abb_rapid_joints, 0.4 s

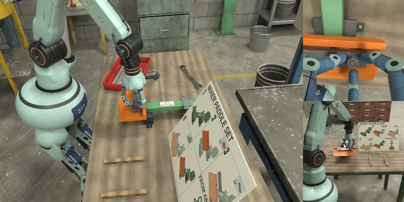R joints 14 13 117 4 41 81, 392 -100 122, 1 1 -100, -14 -99 -1, 29, tips 0 -23 147, 19 11 146, -20 11 147. Torso joints 274. Base. Camera 683 -880 783, -22 75 -62, 97 24 -4
MoveAbsJ [14.4,13.1,117.4,3.8,41.4,81.0], vmax, fine, tool0;
g_MoveTo 28.9;
Set_thumb [0.0,-22.6,146.7];
Set_index [19.3,10.9,146.1];
Set_middle [-19.5,11.3,146.6];
Set_torso [273.9];
Set_base [0.0,0.0,0.0];

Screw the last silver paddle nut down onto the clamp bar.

MoveAbsJ [14.4,13.2,117.2,3.6,41.7,33.5], vmax, fine, tool0;
g_MoveTo 28.8;
Set_thumb [0.0,-22.5,146.7];
Set_index [19.5,10.6,146.3];
Set_middle [-19.5,10.9,146.7];
